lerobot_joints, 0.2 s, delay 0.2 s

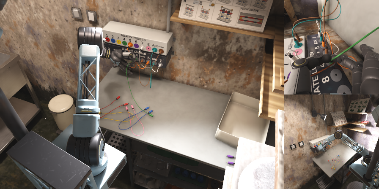R joints -30 52 10 85 -78 82 -34, 814 245 241, 51 -78 -37, -6 39 -92, 0, tips 0 -12 155, 30 96 176, 0 8 157, -30 105 172. Torso joints 594. Base. Camera -249 -487 1239, 59 38 -72, 52 -85 -2
{"j1.pos": -30.5, "j2.pos": 52.3, "j3.pos": 10.0, "j4.pos": 84.9, "j5.pos": -78.3, "j6.pos": 82.2, "j7.pos": -34.0, "grip.pos": 0, "thumb_x.pos": 0.0, "thumb_y.pos": -11.9, "thumb_z.pos": 154.6, "index_x.pos": 30.3, "index_y.pos": 95.6, "index_z.pos": 176.1, "middle_x.pos": 0.0, "middle_y.pos": 7.7, "middle_z.pos": 156.7, "ring_x.pos": -30.3, "ring_y.pos": 104.8, "ring_z.pos": 172.4, "t1.pos": 594.2, "forward.pos": 0.0, "left.pos": 0.0, "turn_left.pos": 0.0}

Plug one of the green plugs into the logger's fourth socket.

{"j1.pos": -30.4, "j2.pos": 52.6, "j3.pos": 9.9, "j4.pos": 84.1, "j5.pos": -77.9, "j6.pos": 82.6, "j7.pos": -34.5, "grip.pos": 19, "thumb_x.pos": 0.0, "thumb_y.pos": -28.6, "thumb_z.pos": 159.3, "index_x.pos": 30.3, "index_y.pos": 122.1, "index_z.pos": 158.5, "middle_x.pos": 0.0, "middle_y.pos": 26.4, "middle_z.pos": 160.8, "ring_x.pos": -30.3, "ring_y.pos": 123.8, "ring_z.pos": 157.6, "t1.pos": 594.3, "forward.pos": 0.0, "left.pos": 0.0, "turn_left.pos": 0.0}
